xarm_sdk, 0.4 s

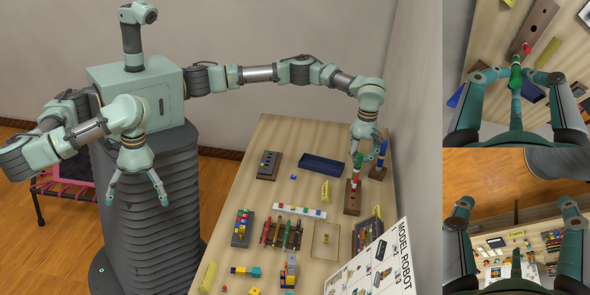R 426 -155 214, 0 0 -100, 0 100 0, 142, tips 0 -82 147, 71 41 147, -71 41 147. L 505 575 131, 0 0 -100, 25 -97 0, 21, tips 0 18 145, 17 -10 145, -16 -10 145. Base. Camera 1360 -450 944, -73 43 -53, 50 87 1
right.set_servo_cartesian([425.9, -154.8, 214.5, -179.9, -0.3, 180.0])
right.set_gripper_position(850)
right.move_thumb(0.0, -81.8, 146.7)
right.move_index(70.7, 40.8, 146.7)
right.move_middle(-70.7, 40.8, 146.7)
left.set_servo_cartesian([505.3, 575.5, 131.3, 179.8, 0.0, 14.7])
left.set_gripper_position(127)
left.move_thumb(0.0, 18.1, 145.2)
left.move_index(16.7, -9.6, 144.7)
left.move_middle(-15.7, -9.6, 144.9)
base.move(0.0, 0.0, 0.0)

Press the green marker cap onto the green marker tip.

right.set_servo_cartesian([424.7, -155.7, 215.1, -180.1, -0.1, 179.9])
left.set_servo_cartesian([502.5, 573.8, 172.7, 179.8, -0.1, 14.8])
left.set_gripper_position(293)
left.move_thumb(0.0, 32.1, 146.2)
left.move_index(28.7, -16.6, 145.7)
left.move_middle(-28.7, -16.6, 145.9)
base.move(-0.2, -0.1, 0.0)
